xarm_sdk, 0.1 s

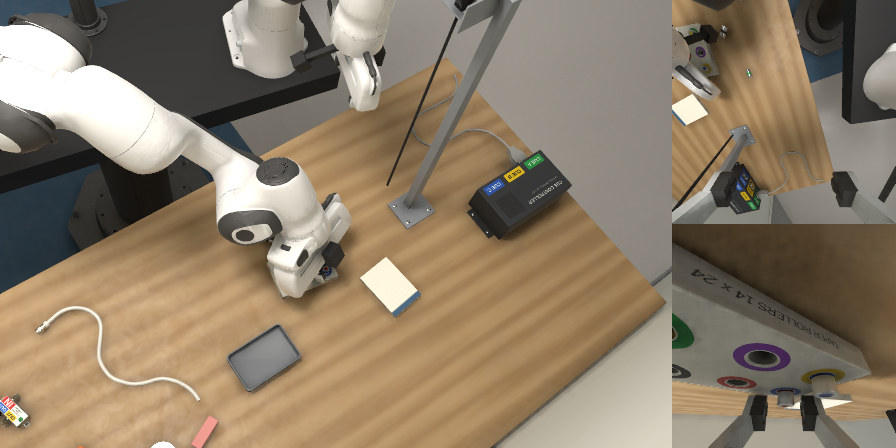R 606 240 35, 39 25 -88, -54 84 0, 27. L 370 362 290, 0 -1 -100, -99 17 -1, 80. Camera 989 -99 1262, -34 29 -90, 43 89 13
right.set_servo_cartesian([605.6, 240.5, 34.6, -179.9, 27.9, -147.2])
right.set_gripper_position(291)
left.set_servo_cartesian([370.2, 361.8, 289.9, -179.7, -0.5, -99.7])
left.set_gripper_position(850)

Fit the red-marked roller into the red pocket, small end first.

right.set_servo_cartesian([604.6, 240.6, 34.4, -179.9, 27.9, -147.2])
right.set_gripper_position(89)
